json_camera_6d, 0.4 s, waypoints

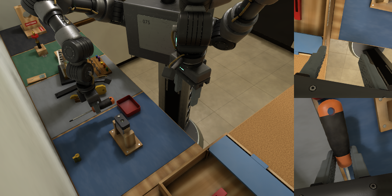R -215 42 951, 11 66 74, 51 60 -62, 27. L 113 -11 652, 4 69 72, -54 -59 59, 59. Base. Camera 1689, -4 -69 -72
{"right": {"position": [-0.215, 0.042, 0.951], "rotation": [0.854, -0.444, 0.273, 0.509, 0.601, -0.616], "gripper": 0.027}, "left": {"position": [0.113, -0.011, 0.652], "rotation": [-0.838, 0.418, -0.352, -0.545, -0.591, 0.595], "gripper": 0.059}, "base": [0.000, 0.000, 0.000]}

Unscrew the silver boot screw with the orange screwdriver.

{"right": {"position": [-0.191, 0.002, 0.884], "rotation": [0.894, -0.295, -0.338, -0.025, 0.719, -0.695], "gripper": 0.000}, "left": {"position": [0.108, -0.013, 0.654], "rotation": [-0.837, 0.419, -0.351, -0.545, -0.590, 0.596], "gripper": 0.059}, "base": [0.000, 0.000, 0.000]}
